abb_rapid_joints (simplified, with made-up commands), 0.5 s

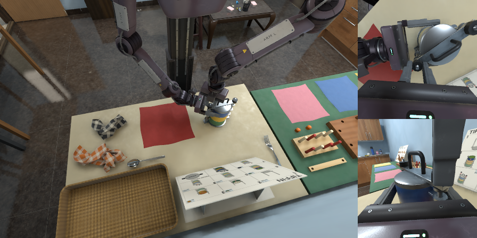R joints -5 13 -51 63 -10 41 -3, 329 104 120, 52 86 0, 86 -52 0, 95. L joints 75 18 -116 101 -62 -20 -50, 335 45 169, 0 0 -100, 66 75 0, 23. Torso joints 945. Base. Camera 762 -223 844, -49 13 -86, 24 97 1
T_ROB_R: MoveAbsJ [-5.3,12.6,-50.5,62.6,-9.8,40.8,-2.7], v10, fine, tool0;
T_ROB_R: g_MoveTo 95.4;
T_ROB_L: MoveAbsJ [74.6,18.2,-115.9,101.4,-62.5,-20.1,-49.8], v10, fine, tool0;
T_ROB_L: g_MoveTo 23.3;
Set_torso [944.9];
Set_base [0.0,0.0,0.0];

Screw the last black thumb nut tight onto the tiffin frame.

T_ROB_R: MoveAbsJ [-5.3,12.6,-50.6,62.7,-9.8,40.7,-2.9], v10, fine, tool0;
T_ROB_R: g_MoveTo 90.5;
T_ROB_L: MoveAbsJ [76.5,17.3,-118.2,102.0,-60.5,-19.2,-62.6], v20, fine, tool0;
T_ROB_L: g_MoveTo 0.0;
